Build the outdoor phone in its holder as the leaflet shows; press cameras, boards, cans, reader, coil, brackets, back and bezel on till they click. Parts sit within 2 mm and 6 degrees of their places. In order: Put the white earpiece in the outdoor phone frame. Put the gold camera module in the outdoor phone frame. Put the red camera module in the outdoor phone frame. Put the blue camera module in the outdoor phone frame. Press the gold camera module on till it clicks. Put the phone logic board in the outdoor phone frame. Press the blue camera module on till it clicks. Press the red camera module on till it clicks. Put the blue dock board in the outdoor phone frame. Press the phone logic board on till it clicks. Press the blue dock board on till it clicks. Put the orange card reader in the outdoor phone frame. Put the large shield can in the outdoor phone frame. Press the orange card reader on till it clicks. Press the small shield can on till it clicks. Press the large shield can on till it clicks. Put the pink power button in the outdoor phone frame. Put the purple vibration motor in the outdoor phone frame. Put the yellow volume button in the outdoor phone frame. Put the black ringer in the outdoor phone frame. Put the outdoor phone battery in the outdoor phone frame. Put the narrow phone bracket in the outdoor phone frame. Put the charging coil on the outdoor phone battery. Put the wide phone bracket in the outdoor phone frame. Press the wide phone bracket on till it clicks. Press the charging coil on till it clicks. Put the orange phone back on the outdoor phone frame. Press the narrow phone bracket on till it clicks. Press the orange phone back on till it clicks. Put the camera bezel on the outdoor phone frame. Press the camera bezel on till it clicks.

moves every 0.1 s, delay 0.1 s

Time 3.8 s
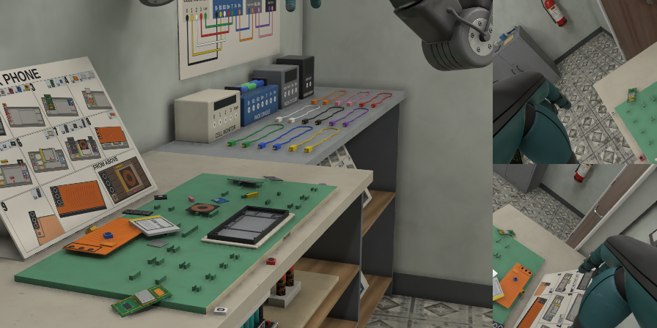C514 R441502589500600500462500408072t515488623i515605624m506544575r490540566e449499690 L521507530500600500537500593072t515512623i515394624m506456575r490460566e589525572

L500499500
R501500500t500503501i500497501 Lt500497501i500503501
R503506498500499500500t500512501i500489501 L502505504500501500500t500488501i500511501e507503498
R506515496500498500500i500489501 L504511509500502500500i500511501e517505495
R511528493500496499500t500511500i500487497 L509521515500504500500t500489500i500513497e530509494
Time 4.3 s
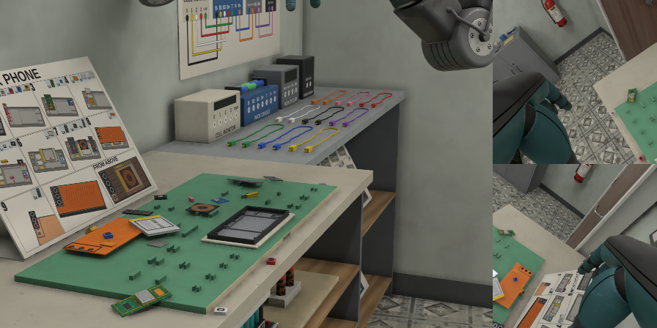C514 R441503588500600500462500407065t515492624i515601625m506544575r490540566e449500690 L521507530500600500537500593065t515508624i515399625m506456575r490460566e590525571

R515537491500495499500t500509496i500487489 L512528521500505501500t500491496i500513489e537512500
R519545490500494500500t500511489i500486483 L515536527501506501500t500489489i500514483e541517512
R522550491500493500500t501512483i501489486 L516539530501507501500t501488483i501511486
R525551492499492499500t501509486i501492493 L518540530501507500500t501491486i501508493
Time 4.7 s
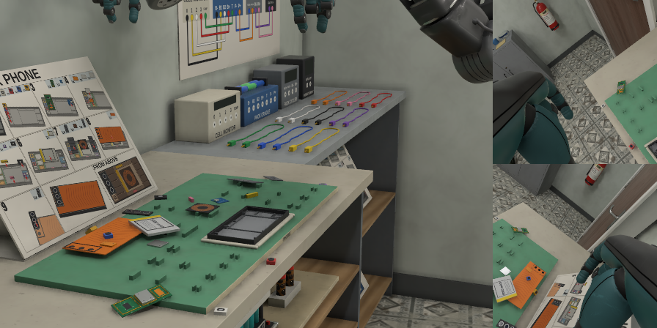C514 R447518585501600500469500405040t515508620i516581615m506544575r490540566e453501693 L525518538499600500543500590040t515492620i516419615m506456575r490460566e604530572

R527550494499492499500t500508492i500497498 L520540529501507500500t500492492i500503498
R530549497500492499500t499504498i500497500 L521539528501507501500t499496498i500503500
R533548501500492499500t500505499 L522539528501507501500t500496499e550505530
R535546505499493499500i500496499m500500499 L525538527501507501500t500497499i500504499m500500499r500500499e551500529
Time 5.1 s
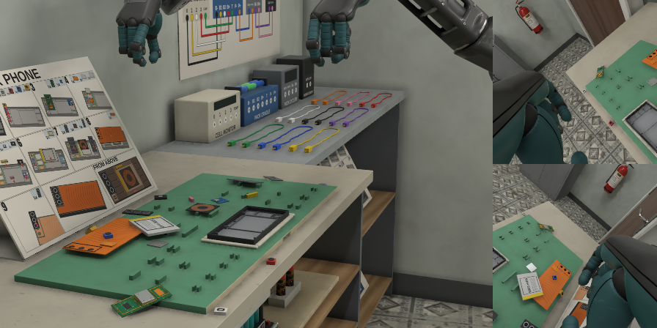C514 R460541582502600501482501402025t516519607i516573608m506544575r490540566e459505696 L534537552499600501553500585025t516481607i516427608m506456575r490460566e628536586

R537542509499493499500t501500500i500499500 L526538527501507500500t500499500i500501500r499500500
R540539512500493499500t501503500i501496499r500500499 L529537526500507500500t501497500i501504499r500500499
R541537515500493499500t500501500i500501500r500500501 L530536524500507501500t501500500i500499500r500501500
R543535519500493499500t500501500m500500501r500500501 L533535524501507501500
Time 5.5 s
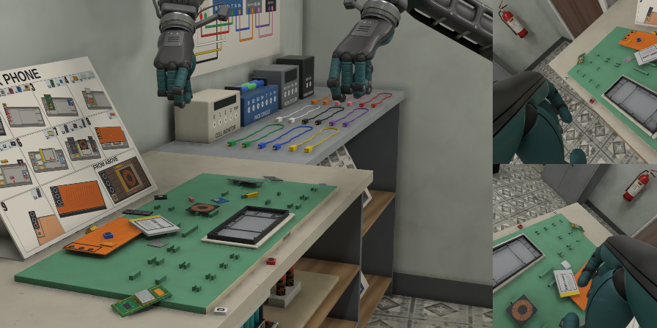C514 R476559586503600500492501400020t517522606i517570607m506544574r490540565e468507701 L545553563498600501561500579020t516478606i517430607m506456574r490460566e651532595

R545533521500493499500t500499500 L535535523501507501500
R545530522500493499500 L536534522501507501500
R544528523500493499500 L538534521501507500500r500499500
R544526525500494500500 L539533521501507500500
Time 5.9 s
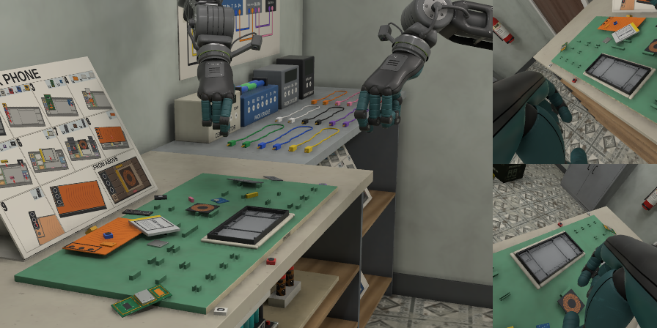C514 R494572595504600501502501400021t517522606i517572607m506544575r490540567e478507707 L560568572498600502569500572022t517479606i517428607m506456574r490460566e672520598

R544525526500494500500 L540533520501507501500
R543523525500494499500 L539531518501507501500
R538520523500495499500 L535527516500506501500e524470494
R527514517500496499500 L525520512500504500500e515479496
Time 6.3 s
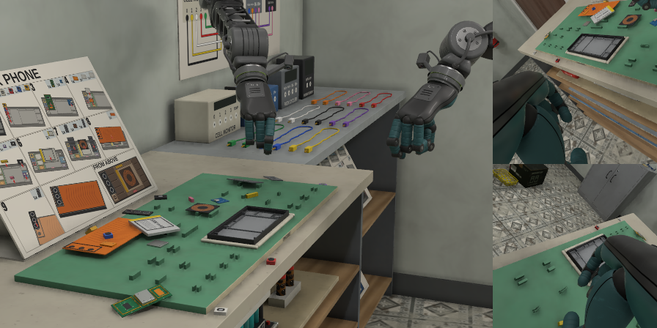C514 R512583605504600501511501401021t517522606i517572607m506544575r490540567e489505713 L576581580497600503576500565022t517479606i517428607m506456574r490460566e685506597

R518509511 L517513509500503500500
R508504505 L508507504
hold
hold
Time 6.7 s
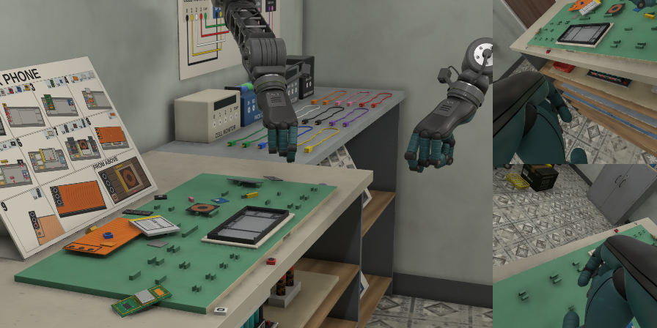C514 R519586609505600501513500401021t517522606i517572607m506544575r490540567e492504714 L582586583497600503579500562022t517479606i517428607m506456574r490460566e688502597

R499500500
L500500500
hold
B500500499
B502500495
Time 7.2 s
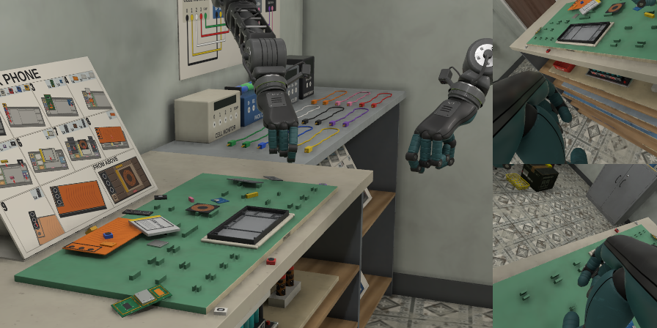C514 R519586609505600501513501401021t517522606i517572607m506544575r490540567e492504714 L582586583497600503579500562022t517479606i517428607m506456574r490460566e688502597

B504500489
B507500481
B510500474
B513500467
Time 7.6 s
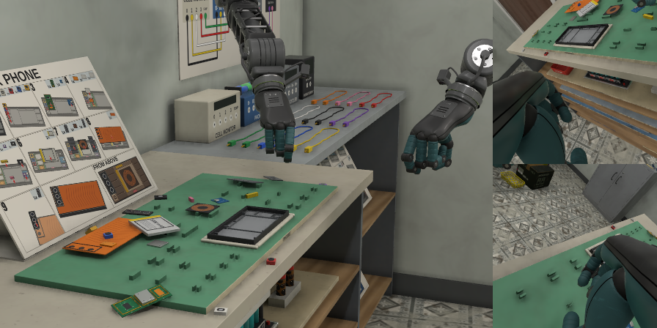C514 R517586610505600501508501400021t517522606i517572607m506544575r490540567e494504716 L579586580497600503582500558022t517479606i517428607m506456574r490460566e685502588

B515501461
B518502454
B521502448
B524503442
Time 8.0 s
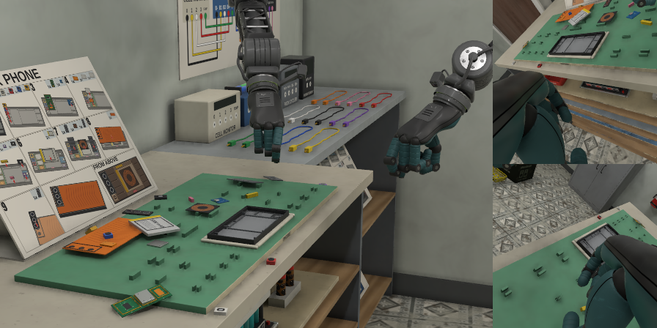C514 R512586609505600500496501400021t517522606i517572607m506544575r490540567e503504717 L570586572498600504588500547022t517479606i517428607m506456574r490460566e675502567

B527504437
B529506432
B531509428
B534511424
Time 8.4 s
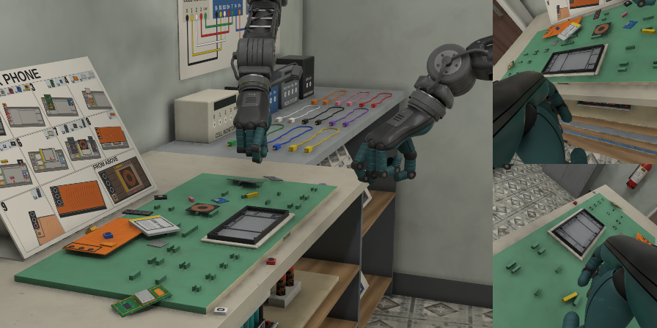C514 R504586608505600499476500403021t517522606i517572607m506544575r490540567e517504716 L554586561498600504596500529022t517479606i517428607m506456574r490460566e657502535

B536513421
B537517418
B537520415
B537522413
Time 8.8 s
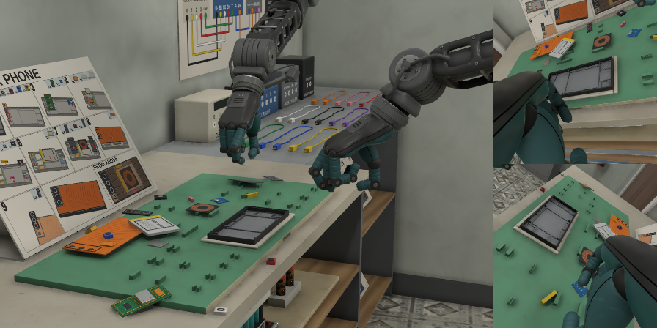C514 R498586606505600498454501411021t517522606i517572607m506544575r490540567e535504707 L535586548500600504600500506022t517479606i517428607m506456574r490460566e629502499

B536525412
B535528411
B534530411
B532532412
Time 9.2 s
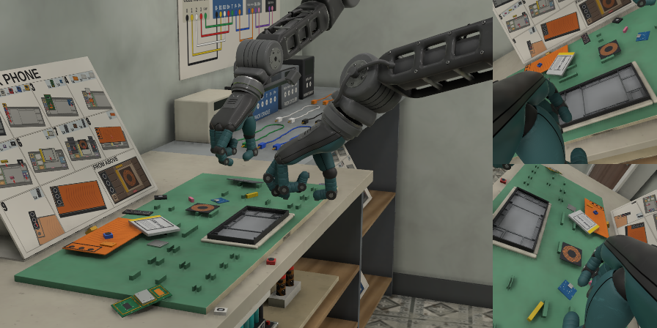C514 R494586602504600497433500426021t517522606i517572607m506544575r490540567e556504691 L516586537501600504598500480022t517479606i517428607m506456574r490459566e594502465

B528533413
B525534415
B522534417
B519533420
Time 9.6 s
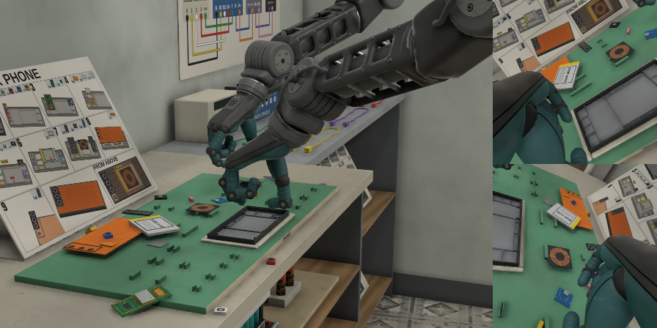C514 R494586597503600496417501444021t517522606i517572607m506544575r490540567e576504668 L498586529502600504590500457022t517479606i517428607m506456574r490459566e557502440

B516532423
B513531427
B511529431
B509526436
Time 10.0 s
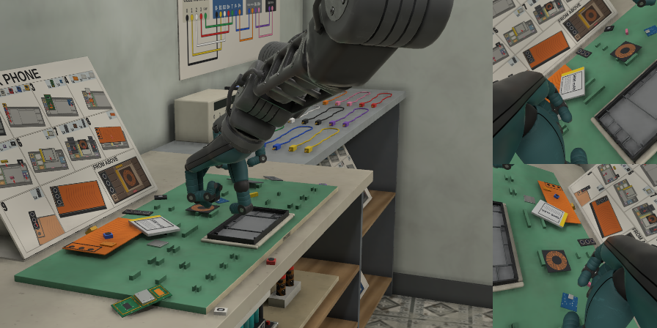C514 R496586593502600495407501463021t517522606i517572607m506544575r490540567e591504645 L486586525502600503579500438022t517479606i517428607m506456574r490459566e524502426

B506524441
B504521447
B503518453
B502516459
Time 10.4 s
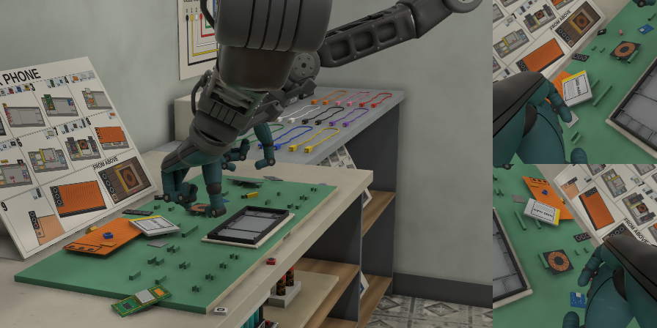C514 R499586590502600495403501477021t517522606i517572607m506544575r490540567e599504630 L479586524503600503569500428022t517479606i517428607m506456574r490459566e506502421

B501513466
B501510473
B500507480
B500505486
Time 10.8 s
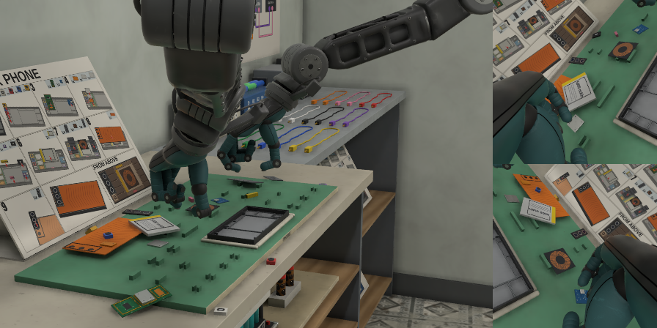C514 R501586588501600495401500487021t517522606i517572607m506544575r490540567e606504616 L475586525503600503562500421022t517479606i517428607m506456574r490459566e489502419

hold
hold
hold
hold
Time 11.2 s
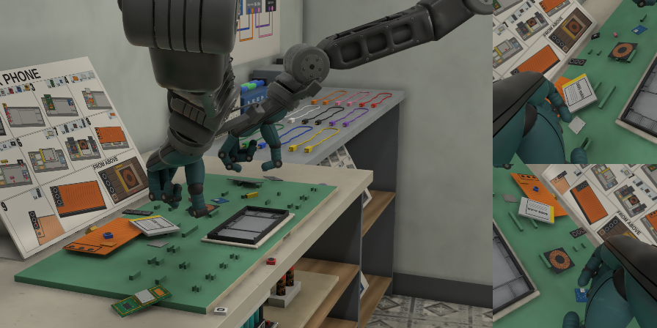C514 R502586588501600495401501488021t517522606i517572607m506544575r490540567e607504614 L475586525503600503561500421022t517479606i517428607m506456574r490459566e487502419

hold
hold
B500507500
B500522501
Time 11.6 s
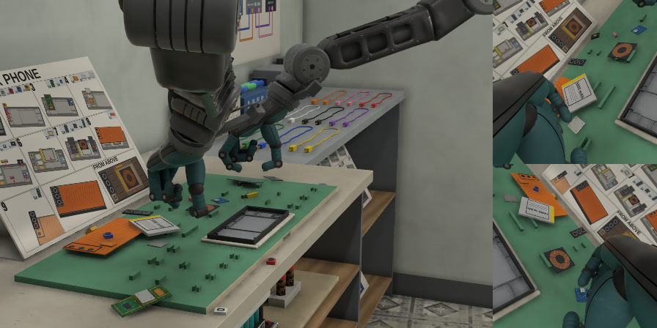C514 R502586588501600495401501488021t517522606i517572607m506544575r490540567e607504614 L475586525503600503561500421022t517479606i517428607m506456574r490459566e487502418

B500538502
B499547502
B499546501
B500536501
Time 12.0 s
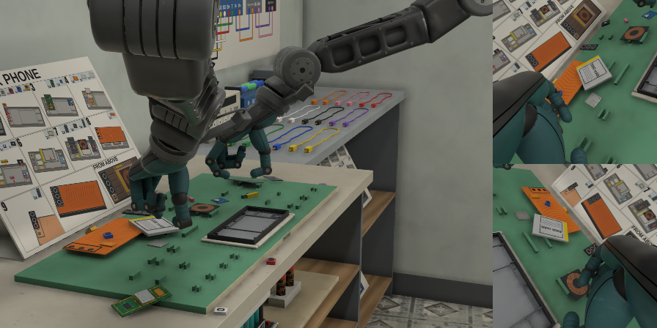C514 R495586571501600495401501487021t517522606i517572607m506544575r490540567e600504598 L468586507503600503561500421022t517479606i517428607m506456574r490459566e481502402

B501520501
hold
hold
hold
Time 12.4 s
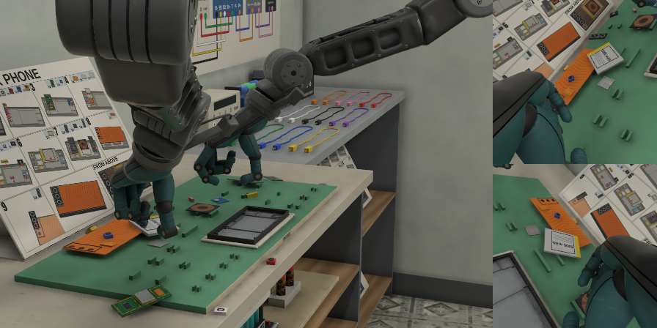C514 R493586567501600495401501487021t517522606i517572607m506544575r490540567e598504593 L466586503503600503561500421022t517479606i517428607m506456574r490459566e479502398

hold
hold
hold
L505502494500505500500t500498500i500502500
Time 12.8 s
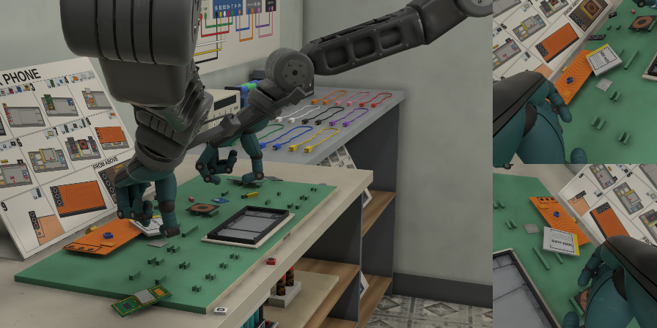C514 R493586567501600495401501487021t517522606i517572607m506544575r490540567e598504594 L466586503503600503561500421022t517479606i517428607m506456574r490459566e479502398

L510505486500511500500t500495500i500504500
L518509475500519500500
L524511467500526500500i500504501
L528513461500532500500t500498500i500504500
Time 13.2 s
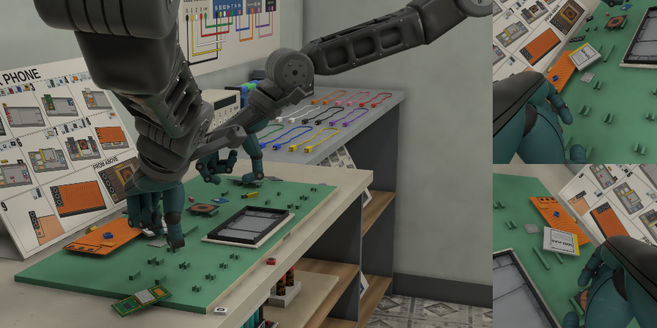C514 R493586567501600495401501487021t517522606i517572607m506544575r490540567e598504594 L473589494503600502540500408015t517474606i517432607m506456574r490459566e473493393

L530514458500534499500t500498500i500504500m500500501
L529513460500532499500t500498500
L526512465500528499500t500497500i500502500
L519510474500521500500t500499499i500502499
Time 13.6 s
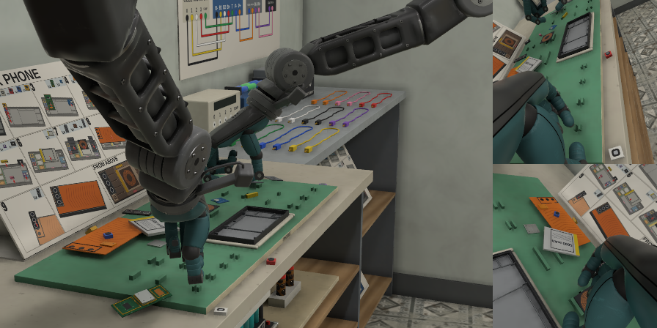C514 R493586567501600495401501487021t517522606i517572607m506544575r490540567e598504594 L485595478504600500495500400011t517472606i518435608m506456574r490459566e464483392

L512509483500513500500t501493497i502508496m500500498r500500498
L507506492500507499500t501498499i501503499m500500499r500501500
L503504497t501493498i501507498m500500498r500500498
Lt500502502i499496503m500500501r500500501
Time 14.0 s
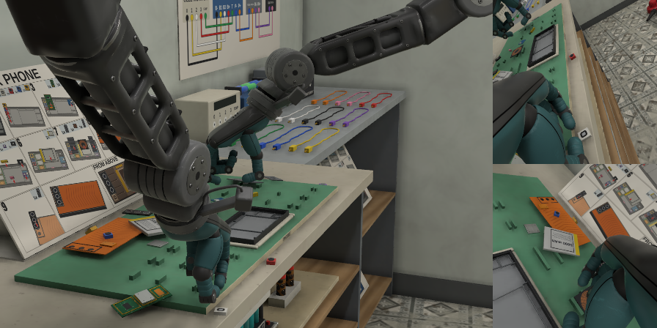C514 R493586567501600495401501487021t517522606i517572607m506544575r490540567e598504594 L488597474504600499482500402003t518467604i519441606m506456573r490460565e461483392

hold
Li499495502
hold
L500501501
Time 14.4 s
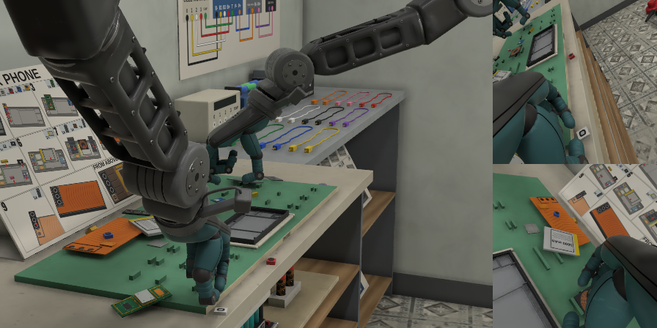C514 R493586567501600495401501487021t517522606i517572607m506544575r490540567e598504594 L488597473505600499482500402007t518469606i518437608m506456574r490460566e461483392

L503505505
L505509509
L505511510500499500500
L503510507
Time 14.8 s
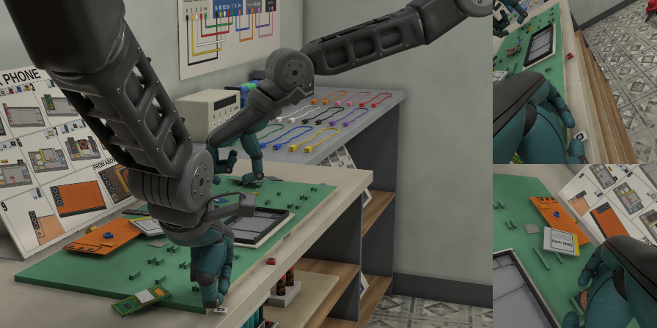C514 R493586567501600495401501487021t517522606i517572607m506544575r490540567e598504594 L490601476505600499483500402008t518469606i518437608m506456574r490460566e462487394

L501507503
hold
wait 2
L500501499
L500503499
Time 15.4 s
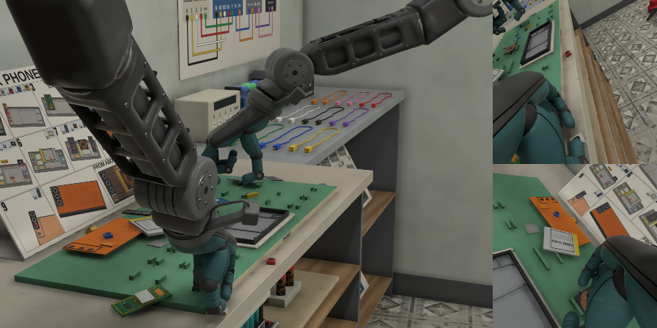C514 R493586567501600495401501487021t517522606i517572607m506544575r490540567e598504594 L490602477505600499483500401008t518469606i518437608m506456574r490460566e463489394

L500504499
L500505500
L500505501
L500505501
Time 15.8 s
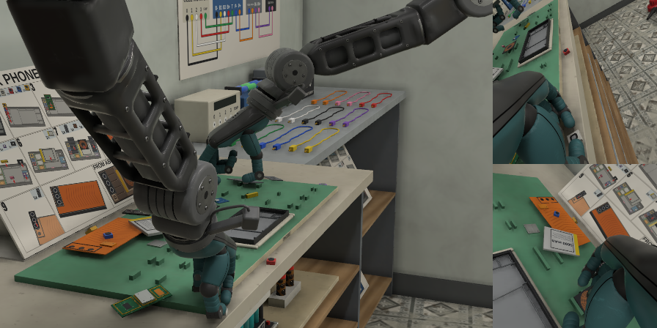C514 R493586567501600495401501487021t517522606i517572607m506544575r490540567e598504594 L490604477505600499483500401008t518469606i518437608m506456574r490460566e463491395

L500505500
L500506499
L500500500
L500499500t500501501
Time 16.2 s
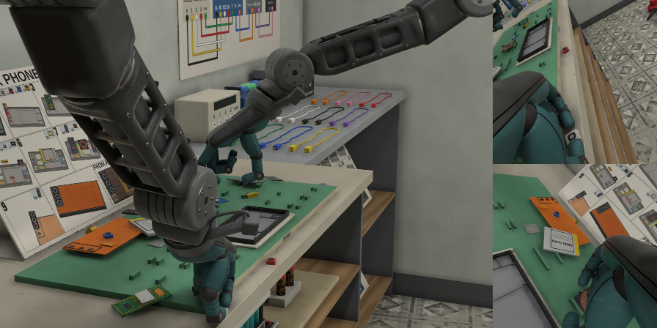C514 R493586567501600495401501487021t517522606i517572607m506544575r490540567e598504594 L490605477505600499483500401007t518469606i518437607m506456574r490460566e463491395

hold
hold
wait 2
L500500499501500501500t500495500i500505500
L500499499
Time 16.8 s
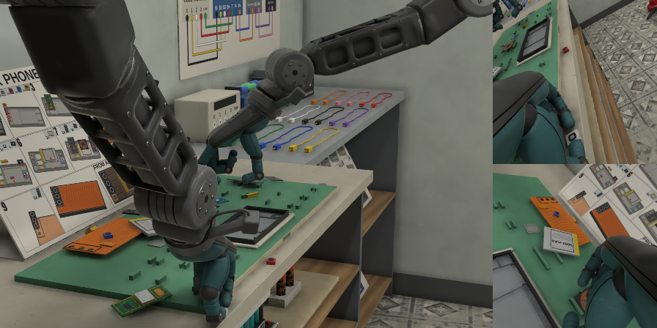C514 R493586567501600495401501487021t517522606i517572607m506544575r490540567e598504594 L490605477505600499483500401008t518470607i518437608m506456574r490460566e464491395

Li501505500
Lt500498500i501505500
Lt500502499i500501499
Lt500500498i500502498m500500499r500500499
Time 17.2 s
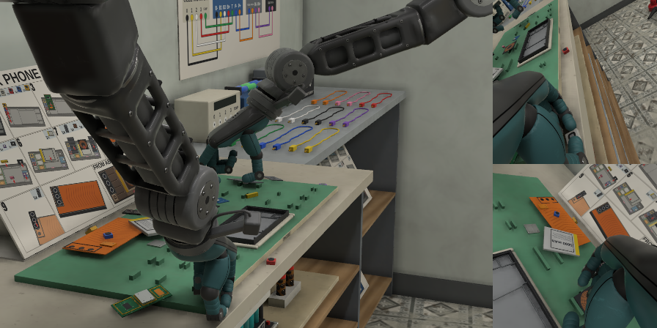C514 R493586567501600495401501487021t517522606i517572607m506544575r490540567e598504594 L490605477504600500483501401002t518466607i519442609m506457574r490460566e464491395

Lt500498498i500502498m500500497r500500497
Li500504499
L500498500t500497499m500500497r500500497
L500495500i501504498m500500497r500500497
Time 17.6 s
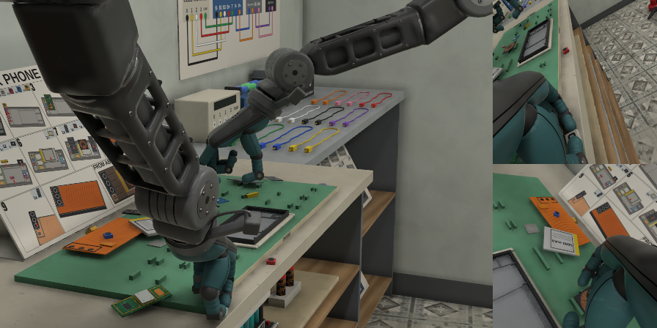C514 R493586567501600495401501487021t517522606i517572607m506544575r490540567e598504594 L490605477504600500483500401002t518466606i518442608m506456571r490460563e464490394

L500490500m500500497
L500487500m500500497r500500497
L500488500
L500492500m500500497r500499498
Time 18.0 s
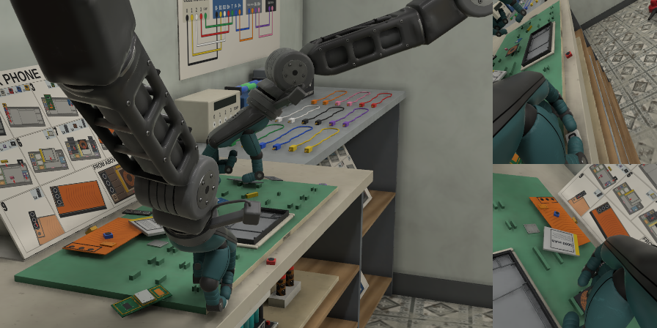C514 R493586567501600495401501487021t517522606i517572607m506544575r490540567e598504594 L490600477504600500483500401002t518466606i519442608m506456567r490460559e463487393

L500496500
hold
Lm500499499r500499499
hold
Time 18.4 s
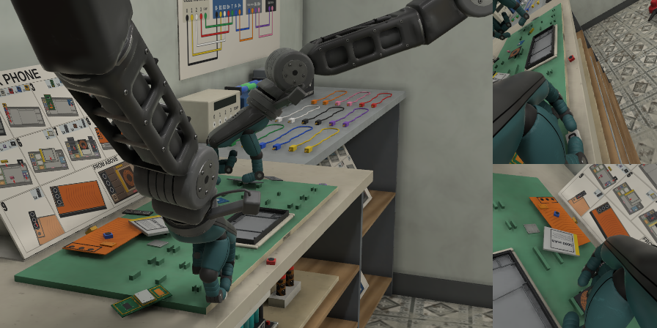C514 R493586567501600495401501487021t517522606i517572607m506544575r490540567e598504594 L490599477504600500483500401002t518466606i519442608m506456564r490458557e463487393

L501499501
L501496506500501500500
L502492514500502500500
L504494527500503500500
L507497538500504500500
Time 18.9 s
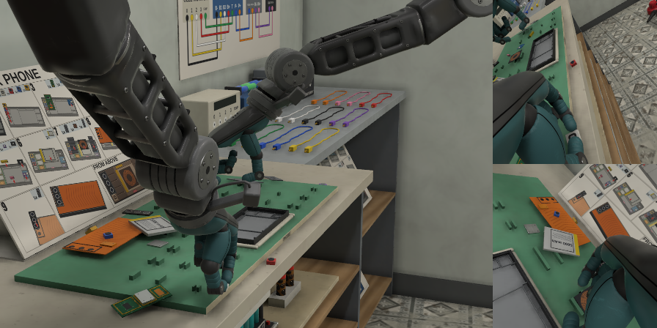C514 R493586567501600495401501487021t517522606i517572607m506544575r490540567e598504594 L491597482504600500481500402002t518466606i519442608m506455564r490458557e462489395

L508499549500505499500
L508500553500505499500
L508500555500505500500
L510500554500505500500
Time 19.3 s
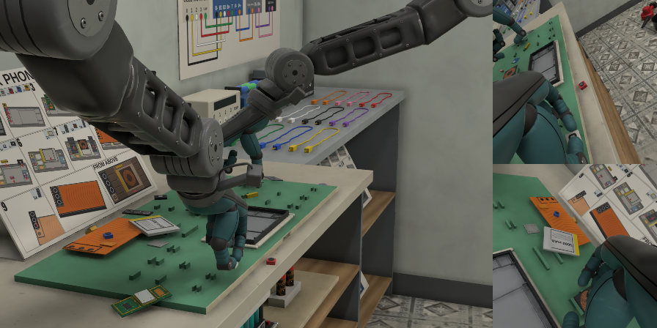C514 R493586567501600495401501487021t517522606i517572607m506544575r490540567e598504594 L494597504504600499474500403002t517466606i519442607m506455564r490458557e460505406

L509500555500506500500
L508500554499506500500
L507499548500505500500
L507500540500504500500
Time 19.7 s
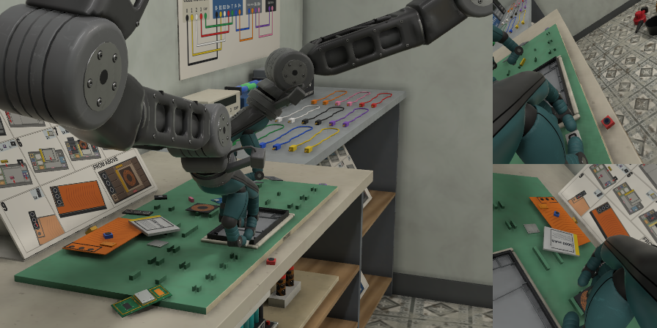C514 R493586567501600495401501487021t517522606i517572607m506544575r490540567e598504594 L498596526504600498466500406002t517466606i519442607m506455564r490458557e458520423

L505502527e496514527
L502503518500501500500e497509518
L500504508
L501503502
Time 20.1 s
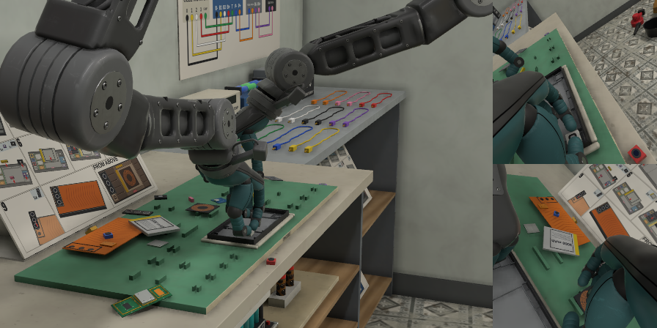C514 R493586567501600495401501487021t517522606i517572607m506544575r490540567e598504594 L499598534504600498464499407002t518466606i519442607m506455564r490458557e458525431

L501501500
hold
hold
L500501501499499497500
L499502502497499494500
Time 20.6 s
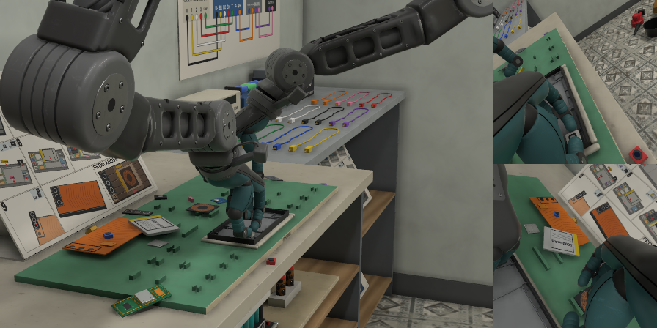C514 R493586567501600495401501487021t517522606i517572607m506544575r490540567e598504594 L499598534504600498464500407002t518466606i519442607m506455564r490458557e458525432

L498502502498499495500
hold
L501501499
hold
